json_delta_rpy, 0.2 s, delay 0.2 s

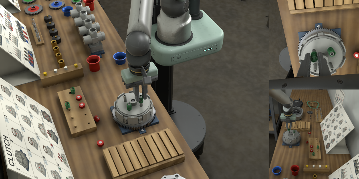R 397 -294 114, 0 0 -100, 0 -100 0, 15. Base. Camera 1284 -608 1024, -69 23 -68, 36 93 -5

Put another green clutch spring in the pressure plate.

{"arm": {"position": {"x": -0.2, "y": 0.1, "z": -4.3}, "grip": 0.00}}
